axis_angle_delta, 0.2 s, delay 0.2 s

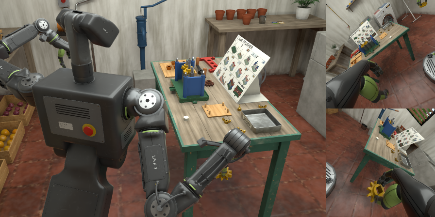R 99 -467 890, -1 0 -100, 99 16 -1, 30, tips 15 25 124, 24 69 125, 6 70 125, -10 43 56, -22 42 51. L 437 338 1060, -1 0 -100, -47 88 0, 45, tips 15 -17 124, 24 -77 125, 6 -77 125, -10 -40 66, -21 -39 60. Base. Camera -742 -496 1615, 83 25 -50, 29 -96 0

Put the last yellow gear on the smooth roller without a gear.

right position: 0.0 -0.2 0.0; gripper: 1.5; thumb: 0.4 3.4 -1.3; index: -0.3 -1.8 -0.6; middle: -0.1 -1.7 -0.6; ring: 0.0 0.0 0.0; little: 0.0 0.0 0.0
left position: -0.1 -0.2 0.1; rotation: 0.72 -0.70 0.01 0.1; gripper: 4.5; thumb: 0.0 0.0 0.0; index: 0.0 0.0 0.0; middle: 0.0 0.0 0.0; ring: 0.0 0.0 0.0; little: 0.1 0.0 0.0
base: 1.4 1.5 -1.6
